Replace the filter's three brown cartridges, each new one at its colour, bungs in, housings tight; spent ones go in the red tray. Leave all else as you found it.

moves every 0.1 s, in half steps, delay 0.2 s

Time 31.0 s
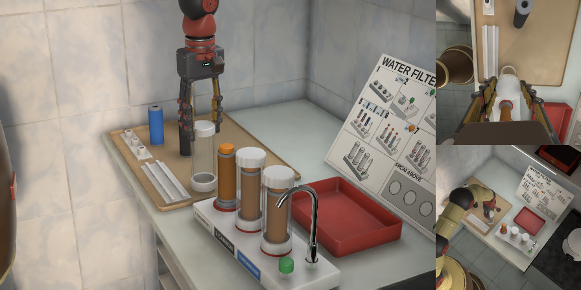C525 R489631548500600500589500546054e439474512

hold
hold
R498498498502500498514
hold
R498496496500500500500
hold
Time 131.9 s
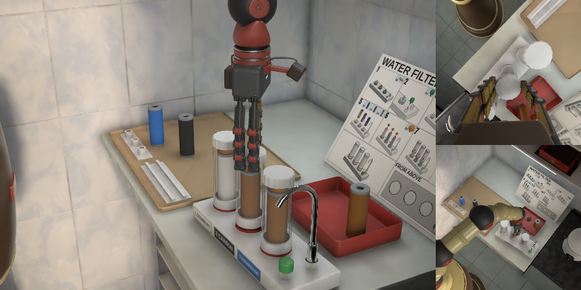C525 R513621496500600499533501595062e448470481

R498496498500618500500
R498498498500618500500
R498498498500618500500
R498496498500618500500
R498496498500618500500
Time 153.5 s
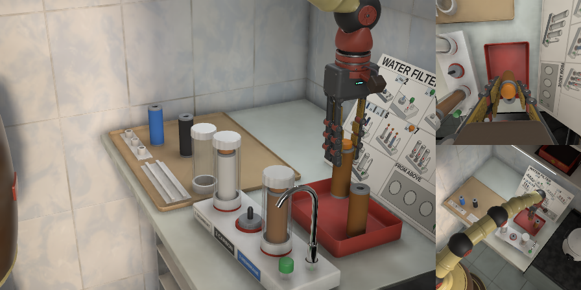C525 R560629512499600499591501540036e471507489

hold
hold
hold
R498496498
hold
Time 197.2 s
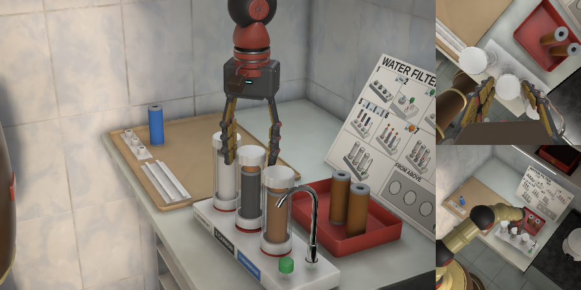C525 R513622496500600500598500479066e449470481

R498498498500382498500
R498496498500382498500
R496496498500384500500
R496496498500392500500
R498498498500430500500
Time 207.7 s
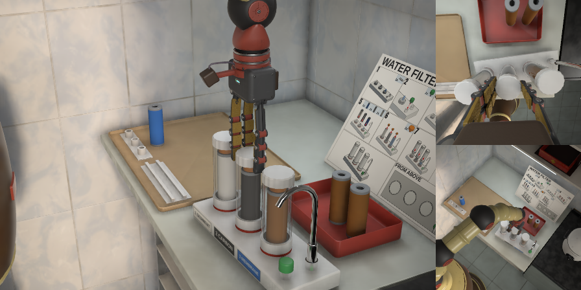C525 R513623496500600500531500405054e449470481

R500496496500608500500
R500496496500570498500
R500496496500530498500
R500496496500512498500
R500496496500510500500
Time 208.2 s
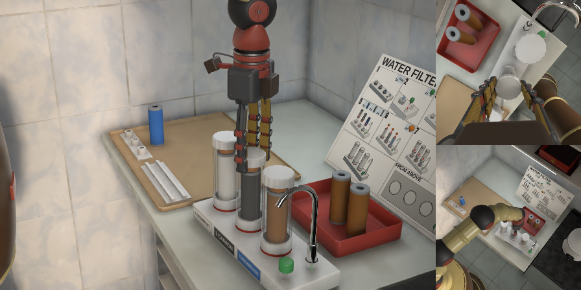C525 R513623496500600500449499414054e449470481

R500496496500508500500
R500496496500508498500
R500496496500508498500
R500496496500508498500
R500496496500508498500
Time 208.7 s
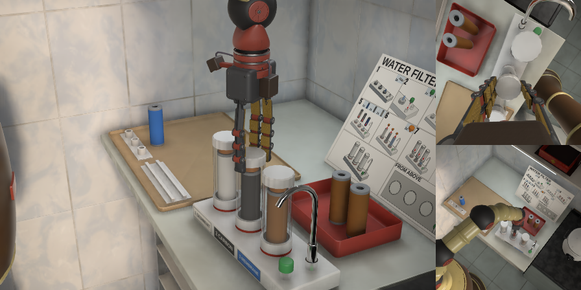C525 R513623496499600500441499419054e449471481

R500496496500508498500
R500496496500508498500
R500496496500510498500
R500496496500516498500
R500496496500522498500
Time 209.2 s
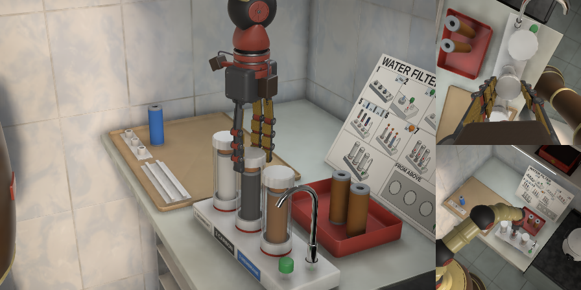C525 R513623496499600500435499424054e449470481

R498496496500524498500
R498496496500526498500
R498496496500526498500
R498496496500526498500
R498496496500526498500
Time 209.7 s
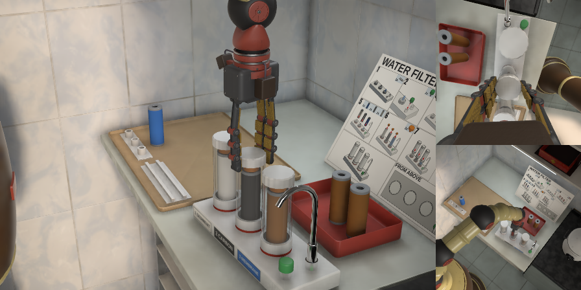C525 R513623496499600500420499440054e449470481

R498496496500526498500
R498496496500526498500
R498496496500526498500
R498496496500526498500
R498496498500498500500
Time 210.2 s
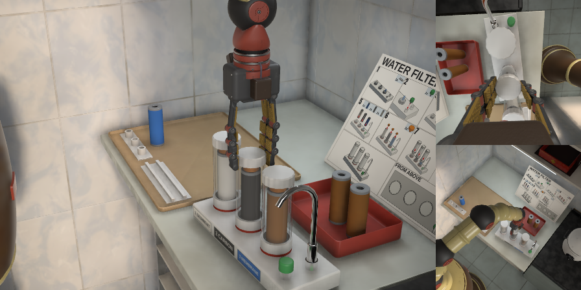C525 R513623496499600500408499462054e449470481

hold
hold
hold
hold
R498496498500508500500
R498496498500518500500
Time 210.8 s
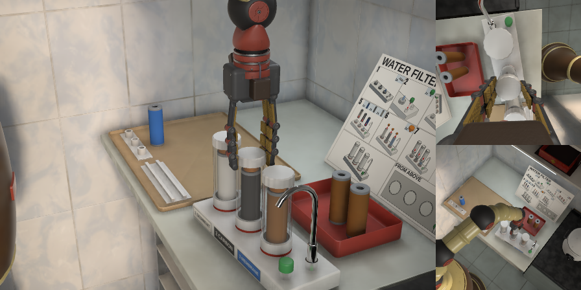C525 R513623496500600500407500464054e449470481

R498496498500516498500
hold
hold
R498496498502504500514
hold
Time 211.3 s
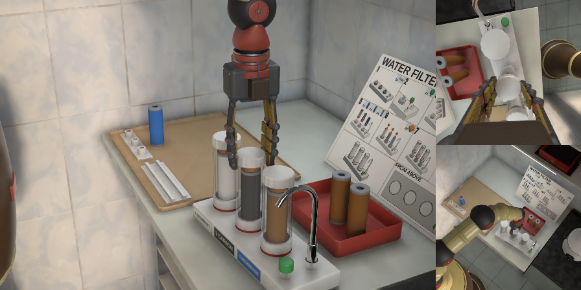C525 R513623496500600500404500470054e449470481

hold
R498496498500504498500
hold
hold
R498494498500504500500
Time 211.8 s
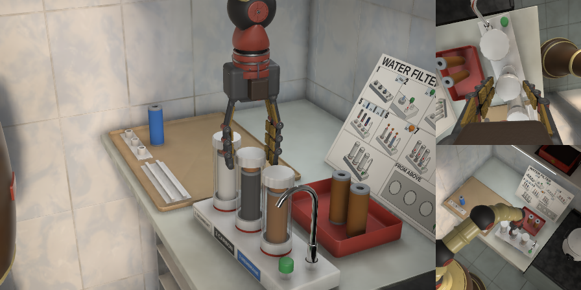C525 R513623496500600500404500472068e449470481

R498478498500526500500
R500460496500550500500
R503444490500566500500
R509442479500574500500
R521452457502580500500
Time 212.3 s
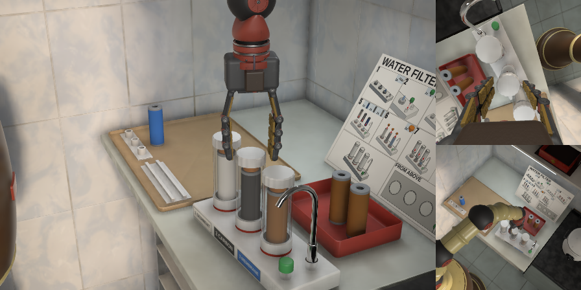C525 R513617496500600500400500497068e447468480

R534466438502582502500
R541478428500580502500
R541490430500578500500
R527504448500572500500
R514514469498560500500
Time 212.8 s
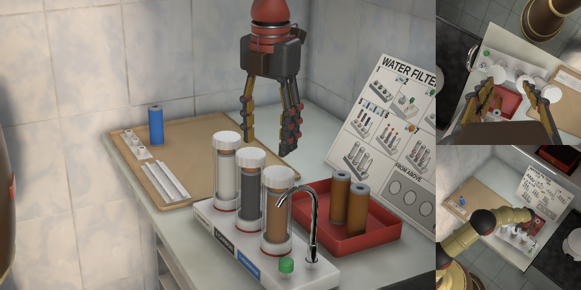C525 R521608482500600500425500566068e447463473

R505510486498534500500
R498502498498512498500
hold
hold
hold
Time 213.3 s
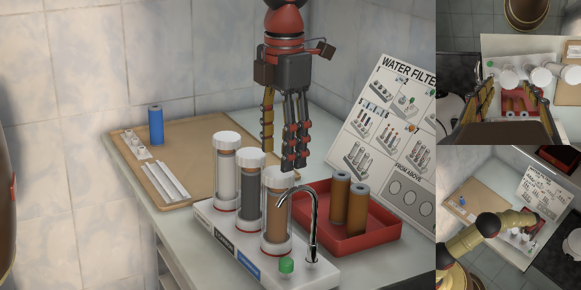C525 R525610476500600500454500589068e450466469

hold
R500498500
hold
hold
hold
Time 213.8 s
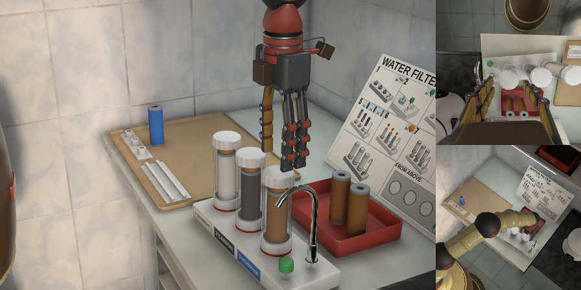C525 R525611476500600500453500588068e450466470

R496512500
R494528500
R494540500
R498542500
R496538500
R498526500
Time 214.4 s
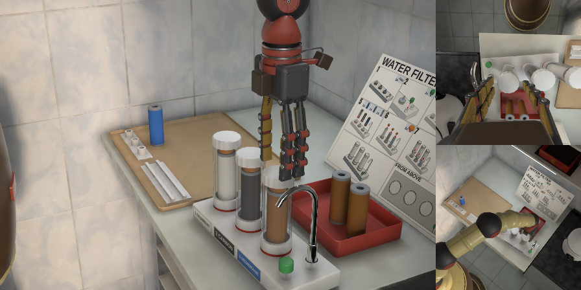C525 R524616476500600500453500588068e452470470

R496510500
hold
hold
hold
R500498498500496500460
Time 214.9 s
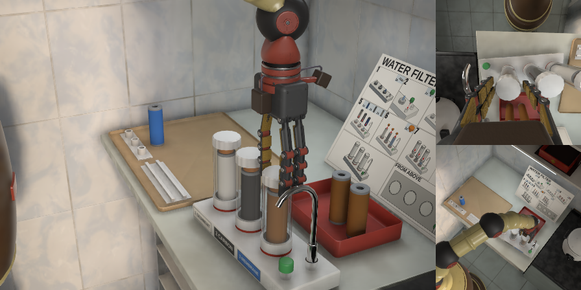C525 R524623476500600500453500588068e454474470

R500498498500490500460
R500498500500478500460
R498496500500464500500
R496496500500430500500
R496496498500398500460
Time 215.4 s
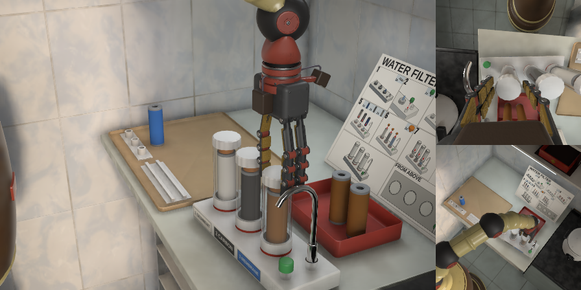C525 R524623476500600500446500584068e454474470

R498496498500384500460
R498496498500382500490
R498496498500382500490
R498496498500382500490
R498496498500380500500
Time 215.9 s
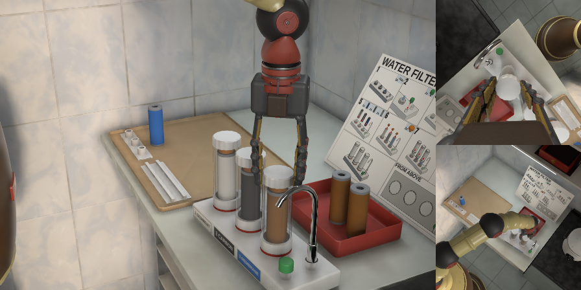C525 R524623476500600500401500511055e454474470

R498496498500380500500
R498496498500382500500
R498496498500382500500
R498496498500382500500
R498496498500380500500
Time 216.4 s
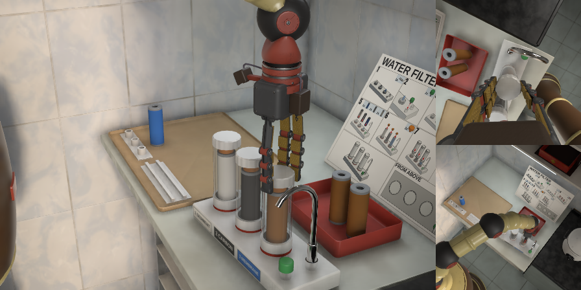C525 R524622476500600500446500416054e454474470

R498496498500380498500
R498496498500382498500
R498496498498382500500
R498496498498380500500
R498496498498380498500
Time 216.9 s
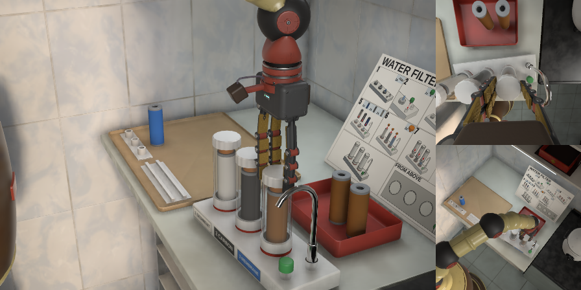C525 R524622476500600501552501415054e454474470

R498496498498382498500
R498496498500382498500
R498496498500380498500
R498496498500380498500
R498496498500382498500
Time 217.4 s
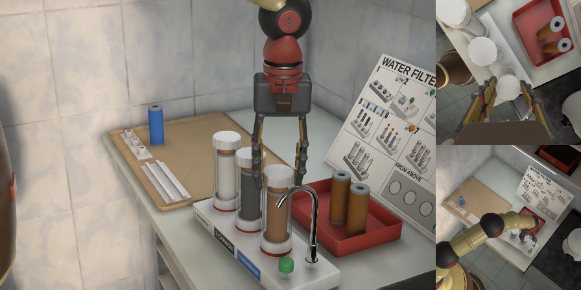C525 R524622476499600500600501509054e455474470

R498496498500382498500
R498496498500390498500
R498496500500430498500
R498496500500474498500
hold
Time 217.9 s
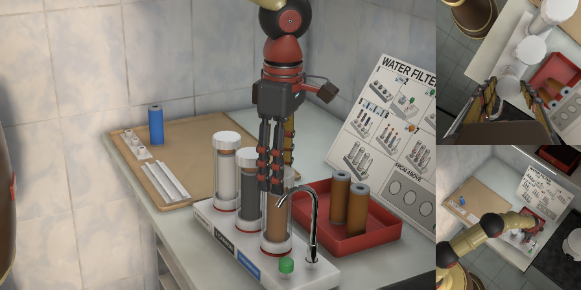C525 R524622476499600500538501592054e455474470

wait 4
R498494498
hold
hold
R498496500500500500500
hold
hold
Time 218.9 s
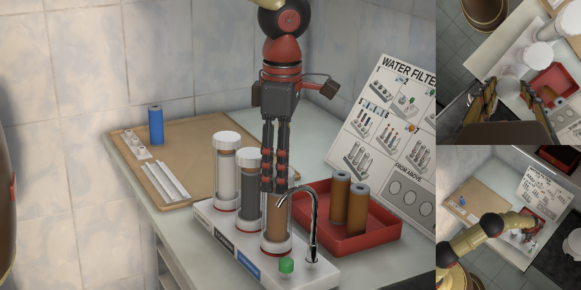C525 R524622476499600499528501596054e454474470

hold
R498496500500504498515
R498494500500508498512
R498494500502522500500
R498494500502544500500
R498494500500576498500
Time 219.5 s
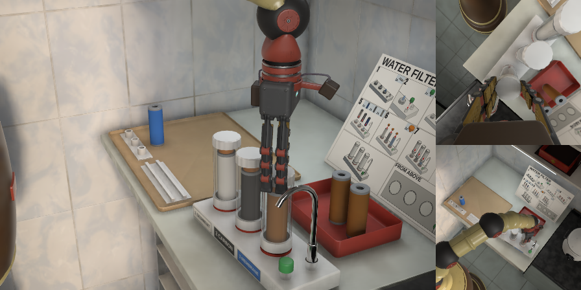C525 R524622476500600499532501595054e454473470

R496496498500604500500
R496498498502616500500
R500498498502618500500
R500498500500618500500
R498498500500618500500
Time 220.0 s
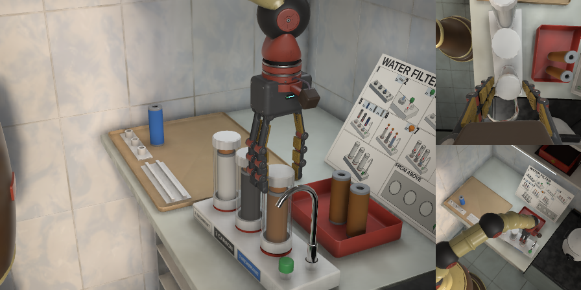C525 R524622476500600500592500539066e454473470

R496496500500618500500
R496496498500618500500
R498496498500618500500
R498496498500618500500
R498496500500618500500
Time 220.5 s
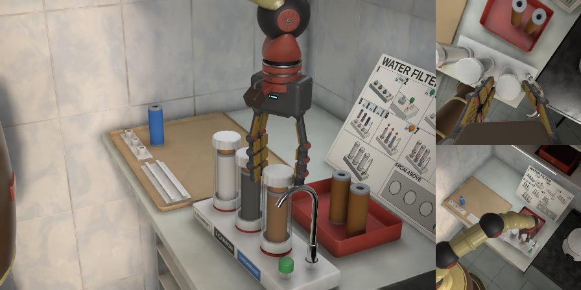C525 R524622476500600500576500435066e454473470

R496498500502618500500
R496498500502618500500
R496496498500618500500
R498496498500616500500
R498496500500616500500
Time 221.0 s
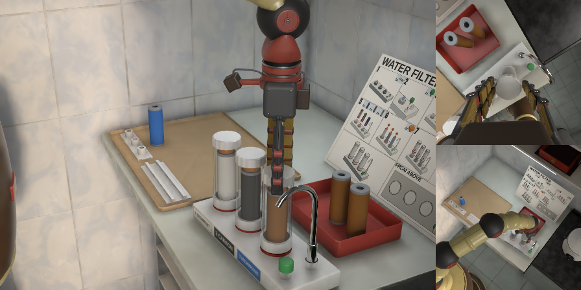C525 R524622476500600500475500403066e454473470

R498496500500618500500
R498496500502618500500
R496496500502618500500
R496496500500618500500
R498498500500618500500
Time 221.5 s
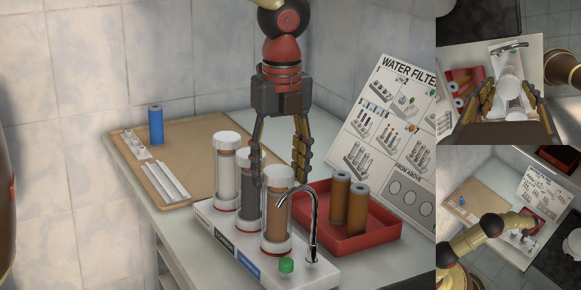C525 R524622476500600500402500478066e454473470

R498498502500618500500
R498496500500618500500
R498496500500610500500
R498496500500568500500
R498496500500524500500
